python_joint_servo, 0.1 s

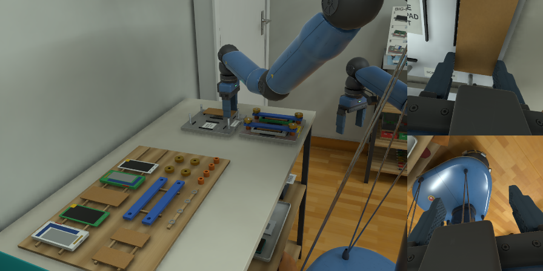R joints 16 -29 137 0 -108 -1, 243 -261 -10, 0 0 -100, -26 -97 0, 94. L joints -23 41 60 0 -101 43, 619 -16 42, 0 0 -100, 33 -94 0, 57. Torso joints 624. Base. Camera -242 944 567, 66 -62 -44, -70 -71 -6
right.servo_j([0.275, -0.508, 2.387, 0.001, -1.881, -0.014])
right.gripper.move(0.094)
left.servo_j([-0.406, 0.721, 1.048, 0.003, -1.766, 0.745])
left.gripper.move(0.057)
torso.move(0.624)
base.move(0.000, 0.000, 0.000)

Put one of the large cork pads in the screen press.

left.servo_j([-0.406, 0.715, 1.042, 0.003, -1.753, 0.745])
left.gripper.move(0.053)
